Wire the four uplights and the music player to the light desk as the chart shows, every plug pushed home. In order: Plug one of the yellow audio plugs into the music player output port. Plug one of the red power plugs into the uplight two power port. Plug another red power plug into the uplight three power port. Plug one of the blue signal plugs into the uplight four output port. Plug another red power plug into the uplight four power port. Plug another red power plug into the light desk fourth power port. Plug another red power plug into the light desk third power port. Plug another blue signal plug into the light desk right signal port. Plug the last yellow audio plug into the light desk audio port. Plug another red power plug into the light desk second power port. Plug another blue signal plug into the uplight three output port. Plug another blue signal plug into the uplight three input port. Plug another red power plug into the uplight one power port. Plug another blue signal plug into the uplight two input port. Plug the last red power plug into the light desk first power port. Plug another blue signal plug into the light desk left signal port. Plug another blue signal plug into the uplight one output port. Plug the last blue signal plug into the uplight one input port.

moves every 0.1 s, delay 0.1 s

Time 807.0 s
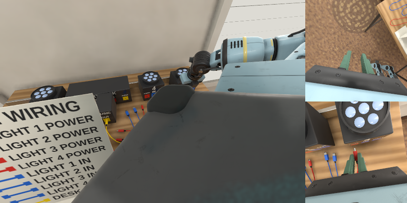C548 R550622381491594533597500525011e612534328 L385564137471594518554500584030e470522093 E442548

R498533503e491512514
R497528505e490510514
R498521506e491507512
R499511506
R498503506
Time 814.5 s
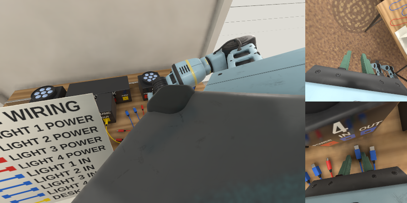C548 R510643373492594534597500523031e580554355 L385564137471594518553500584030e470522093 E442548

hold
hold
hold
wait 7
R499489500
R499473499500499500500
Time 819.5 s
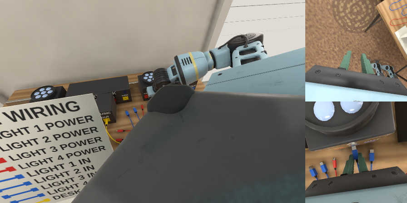C548 R508635376489594532595500531014e582551354 L385564137471594518554500584030e470522093 E442548

R501499503
hold
R501501503
hold
R500502502
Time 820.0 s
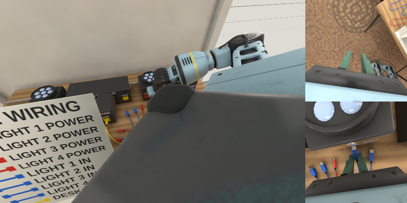C548 R509635376489594532595500532014e583551354 L385564137471594518554500584030e470522093 E442548

R499502502
hold
R498501501
R497501501
R497500501
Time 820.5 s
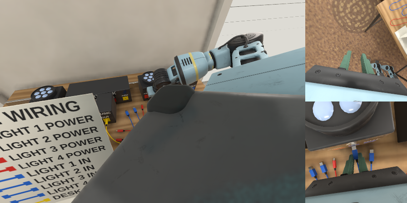C548 R508635376490594533595500531014e582551354 L385564137471594518554500584030e470522093 E442548

R497499501
hold
R498498502
R499498502
R500498502
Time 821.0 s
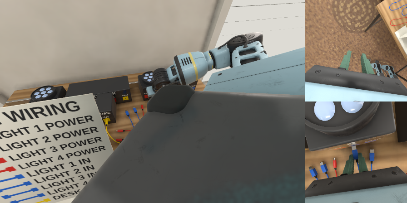C548 R508635376490594532595500531014e582551354 L385564137471594518554500584030e470522093 E442548

hold
R499500503
R499501504
R499501505
hold
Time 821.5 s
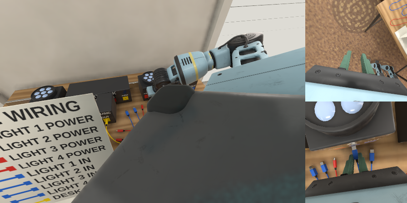C548 R508635376489594532595500532014e582551354 L385564137471594518553500584030e470522094 E442548

hold
R501498499
R503493494
R503478491
R503463492
R503461494
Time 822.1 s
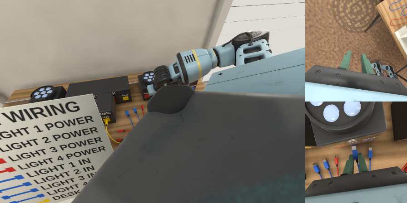C548 R509626373489594533595500531014e586547352 L385564137471594518554500584030e470522093 E442548

R502467496
R501481498
hold
R500500500
hold
hold
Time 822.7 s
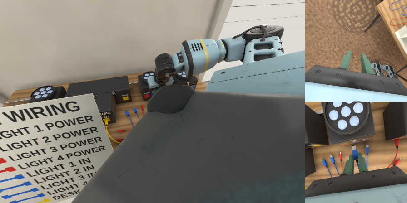C548 R510617372489594533595500531014e589544351 L385564137471594518554500584030e470522093 E442548

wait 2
R500511501
R499522501
R499530502
R499533504
R499529505
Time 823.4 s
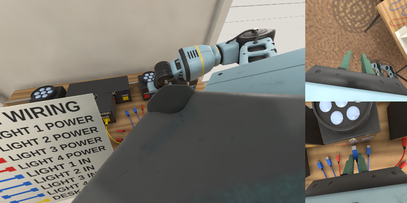C548 R510627373489594533595500531014e586547352 L385564137471594518554500584030e470522093 E442548

R498521506
R498511506
R498503505
R498499506
R498499506
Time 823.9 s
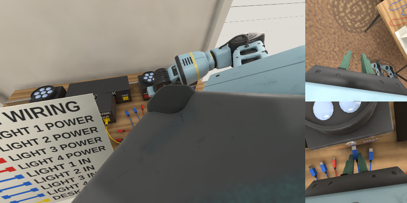C548 R509635376489594533595500531014e583551354 L385564137471594518554500584030e470522093 E442548

R498500504
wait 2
R499501501500500500500
hold
R498501502
R498501505
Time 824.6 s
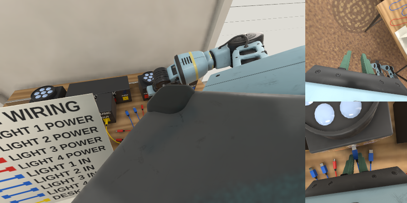C548 R508634377490594533595500531014e582551354 L385564137471594518554500584030e470522093 E442548

R497500508
R496501509
R496501511
hold
hold
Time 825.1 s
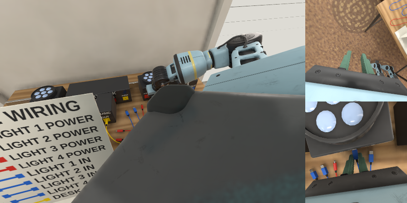C548 R508634380490594532595500531014e582551355 L385564137471594518554500584030e470522094 E442548

R499501502
R500501498
hold
R500500498
R500500498
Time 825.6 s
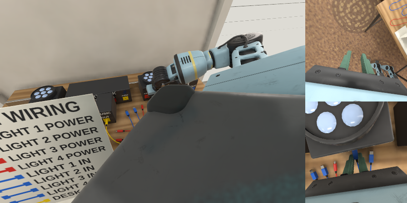C548 R508634379490594533595500531014e582551354 L385564137471594518554500584030e470522093 E442548

hold
R500500498499500500514
R500500499500500500512
R499500500
hold
R500498500
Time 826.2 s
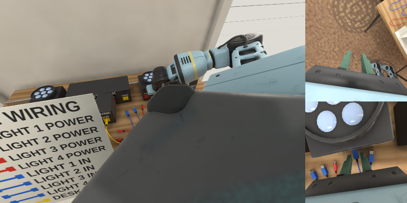C548 R508634379489594533595500531026e582551354 L385564137471594518554500584030e470522093 E442548

R500488495500498500500
R496479488500495500500
R485482475500486500500
R474492464500477499500
R467498459500472500500
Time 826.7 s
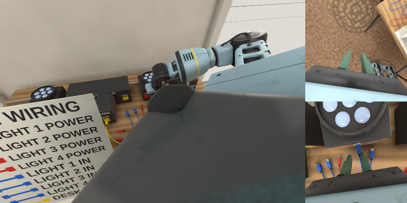C548 R503628372485594531590500544026e582551354 L385564137471594518553500584030e470522093 E442548

R465500458499471500500
R466500457499472500500
R466499457500472500500e475514508
R466499457500471500500
R466499457500471500500
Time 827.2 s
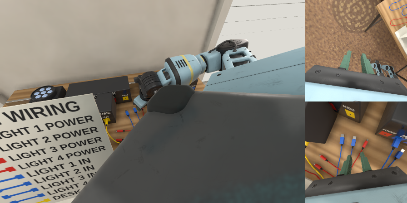C548 R487628351472594520559500581026e573557357 L385564137471594518553500584030e470522093 E442548

R467500458499472500500
R467499459499473500500
R473499466500478500500
R481499475500484500500
R490500487500491500500
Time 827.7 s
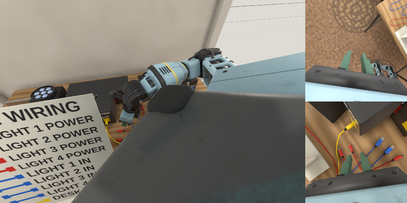C548 R469627328466594504510500600026e554567360 L385564137471594518553500584030e470522093 E442548

hold
hold
hold
hold
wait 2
R496510501500498500500
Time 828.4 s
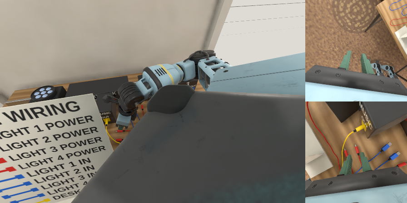C548 R467627326466594502505500600026e553568360 L385564137471594518554500584030e470522093 E442548

R492522502500496500500
R491529501499496500500
R493530501499497500500
R496525501500498500500
R498519500
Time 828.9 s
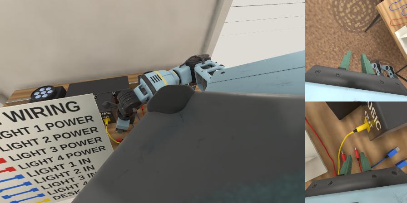C548 R463640327466594499499501600026e549573358 L385564137471594518554500584030e470522093 E442548

R499510500
hold
hold
R501502500500500500474
hold
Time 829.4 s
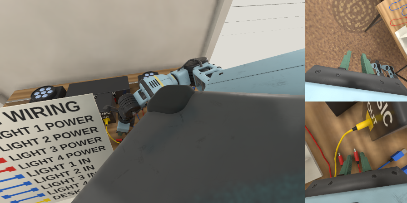C548 R463643327466594499499500600024e549574358 L385564137471594518554500584030e470522093 E442548

hold
hold
hold
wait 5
R502490502500501499500
R506478505500504500500
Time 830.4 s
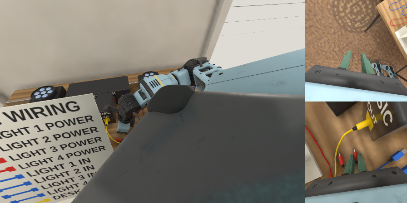C548 R463643327466594499499500600010e549574358 L385564137471594518554500584030e470522093 E442548

R513473517500513501500e517481505
R522477528500523500500e525479504
R527481534500528500500
R529483537500530500500
R530484538500531500500
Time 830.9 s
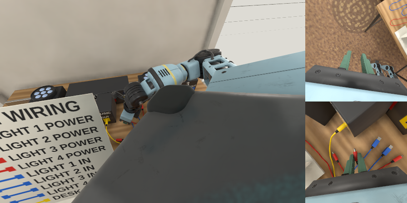C548 R473631339467594511533500594010e563564359 L385564137471594518553500584030e470522093 E442548

R530484538500531500500
R530485538501531500500
R530485538501531500500
R529485538500531500500
R527485536500529500500
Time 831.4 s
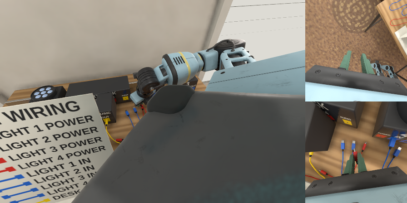C548 R488623358477594527576500565010e573556357 L385564137471594518554500584030e470522093 E442548

R523487530500524499500
R517491521500518499500
R509495512501510500500
hold
hold
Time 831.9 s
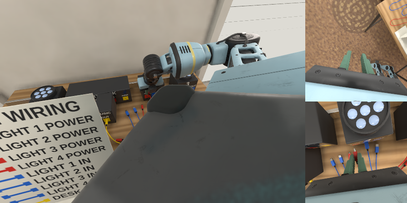C548 R499617371489594534595500531010e579551356 L385564137471594518554500584030e470522093 E442548

hold
hold
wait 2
R500511500
R500522500
R500531501
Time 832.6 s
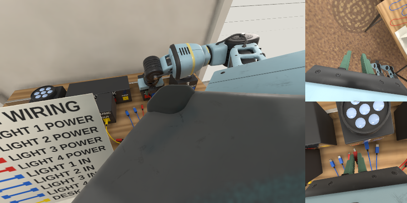C548 R499622371489594534595500531010e578553356 L385564137471594518554500584030e470522093 E442548

R500533503
R499530504
R498521506
R498511506
R498504506
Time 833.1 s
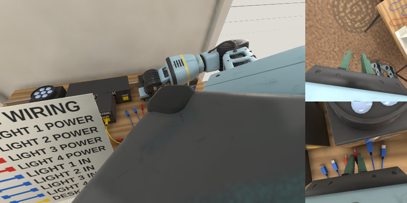C548 R498634374489594534595500531010e576557356 L385564137471594518554500584030e470522093 E442548

R498500505
R498499505
R498499504
R499500503500500500500
hold
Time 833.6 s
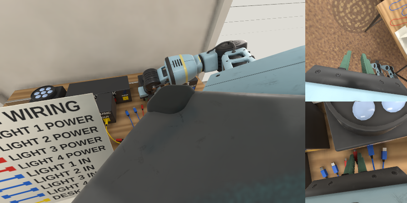C548 R497634376489594534595500531010e574558357 L385564137471594518554500584030e470522093 E442548

hold
R499500504
R498500506
R497500508
R497500509
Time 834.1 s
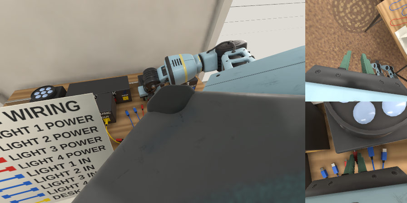C548 R497634377490594533595500531010e574558357 L385564137471594518554500584030e470522094 E442548

R497501509
hold
hold
R500501501
R501500498
hold
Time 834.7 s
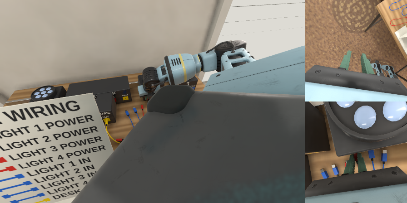C548 R497634377489594533595500531010e574558357 L385564137471594518554500584030e470522093 E442548

hold
hold
R500500499500500500514
R500500499500500500512
R500500500
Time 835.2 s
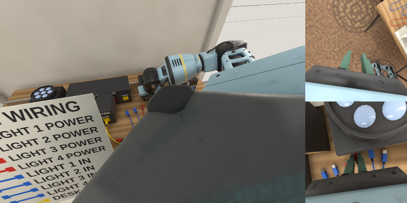C548 R497634377489593534595500531011e575558357 L385564137471594518554500584030e470522093 E442548

R500498500
R498487497
R495473493499501499540
R485463490497501499540e490494504
R474461488494502498540
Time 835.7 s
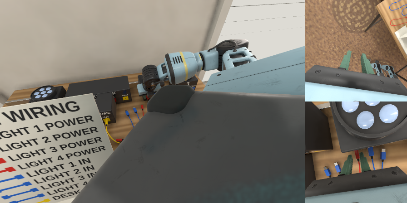C548 R495627375490594533595500530029e573556357 L385564137471594518554500584030e470522093 E442548

R466463487493502498540
R461466486493503497540
R456472484492503497539
R453479483491503498500
R451486482491503498500
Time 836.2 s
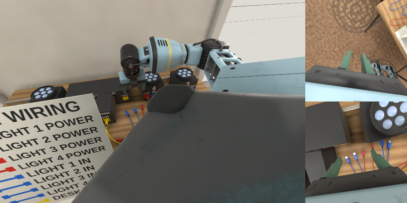C548 R475609368495598520597500526101e550560362 L385564137471594518553500584030e470522093 E442548

R449491481491504498500
R449495481491504498500
R450497482491503498500
R458499484492502498500
R469500488494502499500
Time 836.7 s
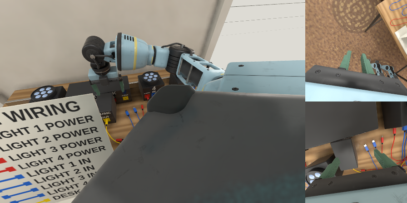C548 R448605359500600503598500519104e521563357 L385564137471594518553500585030e470522093 E442548

R484500494
hold
hold
hold
hold
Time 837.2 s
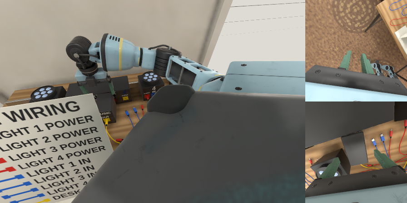C548 R442605357500600500598500518104e516563356 L385564137471594518554500584030e470522093 E442548

hold
hold
R497511510500500500497
R495522518
R495531519
R497534514500500500500
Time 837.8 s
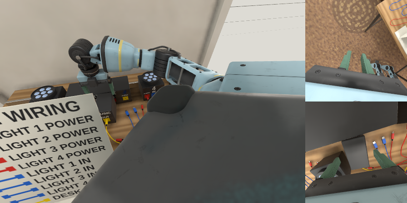C548 R441610361500600500598500518101e516564356 L385564137471594518553500584030e470522093 E442548

R498535507
R499534502
R500531500
R501527500
R500515500
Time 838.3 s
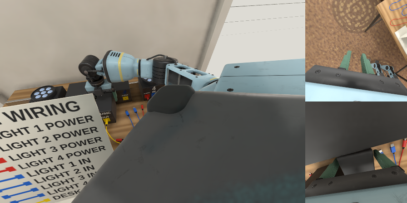C548 R440629364500600500598500518101e515572353 L385564137471594518554500584030e470522093 E442548

R500505500
hold
R500500500500500500460
R500500500500500500460
R500500500500500500460
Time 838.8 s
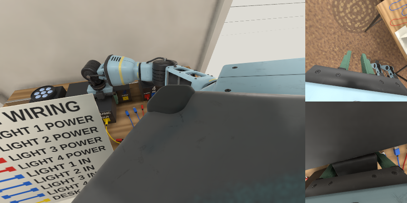C548 R440632364500600500598500518086e515572353 L385564137471594518554500584030e470522093 E442548

R500500500500500500460
R499500499500500500490
R499500499500500500490
R499500499500500500490
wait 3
R500500492500501500500
R501500484
R502499479500502500500
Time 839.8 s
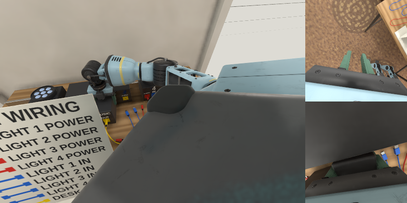C548 R440632362500600500599500517080e516573352 L385564137471594518554500584030e470522093 E442548

R504499478
R504499479500502500500
R503499479
R503499479501502500500
R503499478
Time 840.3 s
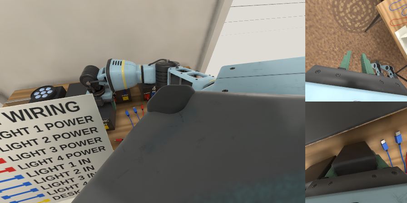C548 R442632352500600500599500513080e518574353 L385564137471594518554500584030e470522093 E442548

R503500478500501499500
R503500478500502499500
R504499479
R503499480500501500500
R502499487
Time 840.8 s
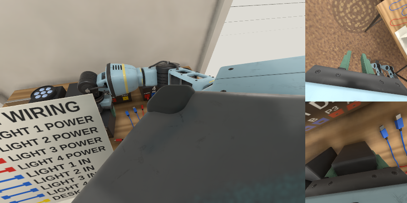C548 R443632341500600500599500510080e519576353 L385564137471594518554500584030e470522093 E442548

hold
hold
R500500499500500500514
R500500500500500500512
hold
